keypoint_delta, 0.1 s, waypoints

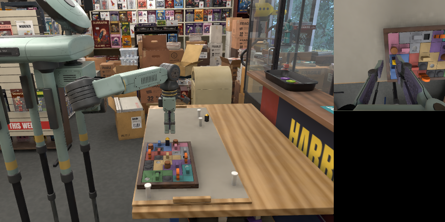R 5 446 1022, 0 100 0, -6 0 -100, 30. Base. Camera 550, -1 34 94, 100 2 0

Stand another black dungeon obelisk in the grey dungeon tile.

R554499576509500493492500505 B500500500
